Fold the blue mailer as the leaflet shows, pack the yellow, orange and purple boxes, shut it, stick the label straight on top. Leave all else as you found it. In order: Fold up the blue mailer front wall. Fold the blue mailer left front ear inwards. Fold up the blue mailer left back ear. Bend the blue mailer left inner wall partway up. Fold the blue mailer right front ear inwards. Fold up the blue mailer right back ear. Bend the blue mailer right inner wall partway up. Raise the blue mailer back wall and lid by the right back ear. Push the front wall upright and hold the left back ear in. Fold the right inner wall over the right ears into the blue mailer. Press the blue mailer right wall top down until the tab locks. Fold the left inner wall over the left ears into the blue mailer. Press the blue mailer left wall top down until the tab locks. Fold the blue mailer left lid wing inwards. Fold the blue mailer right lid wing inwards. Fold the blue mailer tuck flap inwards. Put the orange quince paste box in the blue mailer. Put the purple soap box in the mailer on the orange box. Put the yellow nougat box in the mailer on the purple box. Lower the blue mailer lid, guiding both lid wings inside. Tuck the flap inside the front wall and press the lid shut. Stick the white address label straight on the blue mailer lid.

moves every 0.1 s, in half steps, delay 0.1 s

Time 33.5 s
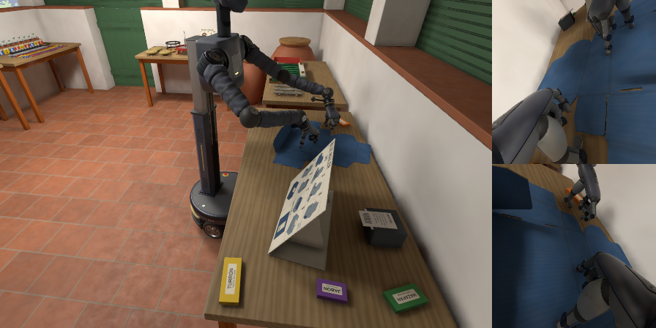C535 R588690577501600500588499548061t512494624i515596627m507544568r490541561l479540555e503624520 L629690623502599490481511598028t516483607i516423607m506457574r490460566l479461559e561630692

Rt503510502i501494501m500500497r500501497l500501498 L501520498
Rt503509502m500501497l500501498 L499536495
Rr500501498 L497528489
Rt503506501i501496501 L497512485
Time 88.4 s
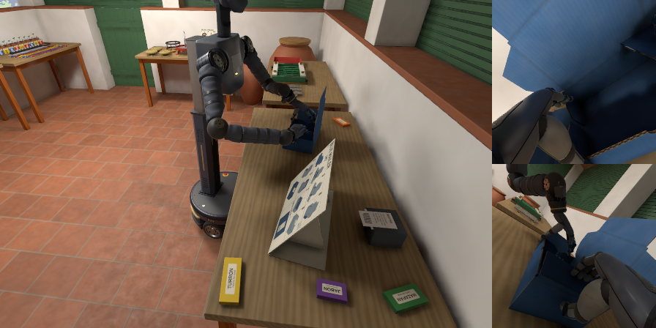C535 R567673563530582549543443570044t516522624i521581625m504583625r488586622l472589609e470632509 L585676617515599495407516532096t515518619i521391623m504388622r488388619l472390599e539648705

R514510513487484506500t498481502i501507501m500503501
R514512515484486507500t498480501i501508501m500504501l500499500 Lm500511503
R513512514483488509500t500496500i501501500m501500500r500498500l501497500 Lt501499501
R509512512478492510500t500503500i500498500
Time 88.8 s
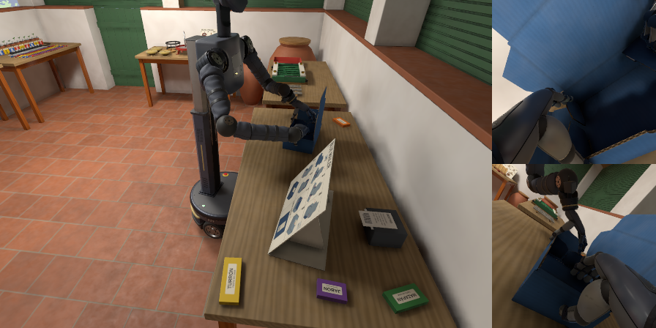C535 R570676565520588543536452580060t514509624i521584625m504584625r488584622l472587609e479629510 L585675617515599495407516532096t515518620i521391623m504388622r488388619l472390599e539648705

R506514510472496512500m500498500
R505510507482500508500t500503500i499498500m500497500 Li500497498m500510503
R503504502 Li500497498
Rm500499500r500498500l500498500 Lt500497501
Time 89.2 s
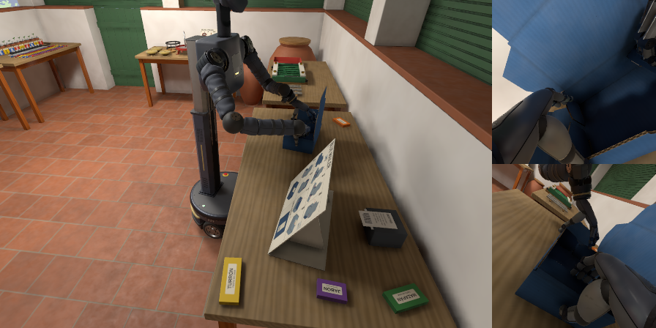C535 R570678567512595529536468588056t515511624i521582625m504583625r488582622l473584609e485625509 L585675617515599495406516532096t515519620i521391623m504389622r488388619l472390599e539648705

Rt501506500i500497500r500495500l500495500
R503504499496500502500t501508500i500496500m500498500 Lt500496501m500509503
R504508500484498507500m500497500l500497500
R506512501473498510500i500495500m500496500r500498500l500498500
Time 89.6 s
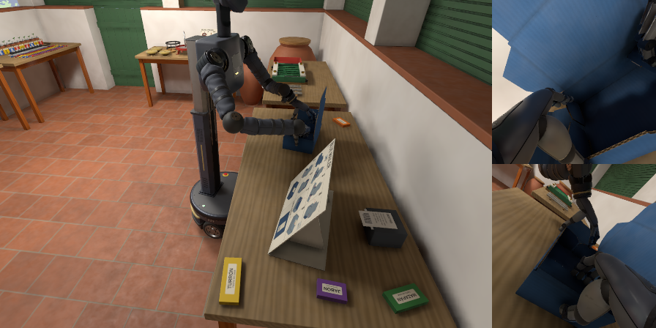C535 R570678566511595528536470588053t515514624i521581625m504582625r488578622l473580609e486625509 L585675617515599495407516532096t515518620i521392623m504389622r488388619l472390599e539648705

R507518504470498512500t500506500i500495500m500496500r500497500l500498500 Lt501498500
R507520504470500512500t499506499i500495499r500497500l500497500
R505520503472500512500t499506499i500496500m500497500r500496500l500496500 Lm501510502
R504518500475500511500t500507499i500496500m500497500
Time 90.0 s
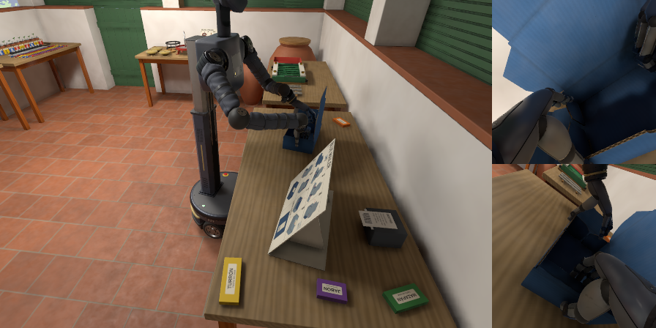C535 R571681566502600507537493593044t515518624i521576625m504578625r488575622l473577609e493620510 L585675617515599495407516532096t515517620i521392623m504388623r488388619l472390599e538648705

R504516498479500508500t500508499i500496500m500497500r500497500l500497500e528482507
R502514497482500508500t500508499i500495499m500497499r500497500
R500512496485500505500t500508499i500494499m500497499l500497500 Lt500499501
R501510494491500504500t500508499i500494500m500497500r500498500
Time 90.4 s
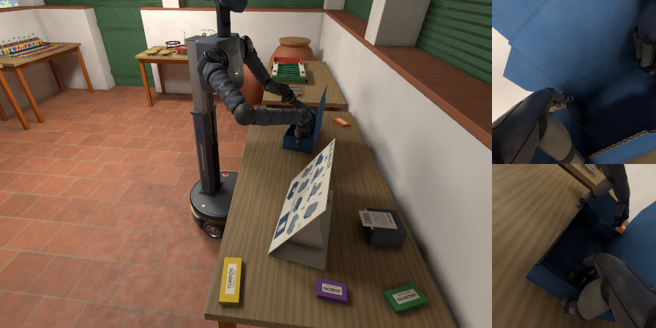C535 R570684565495599490537511592034t515524623i521572625m504574625r488571622l473573609e499616512 L585676617515599495407516532096t515517620i521392623m504388622r488388619l472390599e538648705

R500510493495500501500t500508499i500494500m500497500r500498500l500498500
R498510492t500509498i500492499m500496500r500498499l500498500 Lm500509502
R499508490500498500500t501511497i500491498m500495499r500497499l500497500
R499508490499494502500t501511497i500490498m500495499l500497500
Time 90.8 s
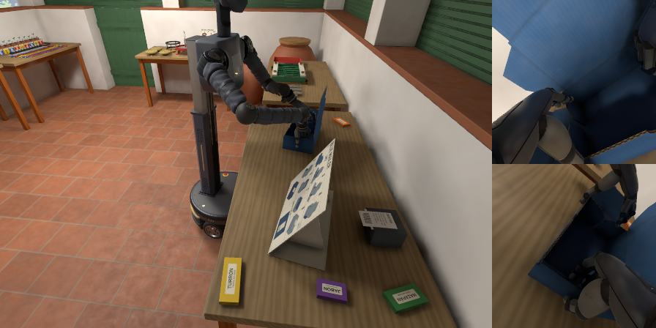C535 R570685565495599486536515592028t515528623i521570625m504571625r488569621l473570609e499616512 L585675617515599495406516532096t515518620i521392623m504388622r488388619l472390599e539648705

R499506490t501511498i499489498m500495499
R498506492502498501500t501511498i499488498m500494499r500498500 Lm499509503
R497504489514498496500t501512497i499487497m500493498r500498500l500499500 L498514499
R496502486526496492500t501514496i500485496m500492498r500497500l500498500
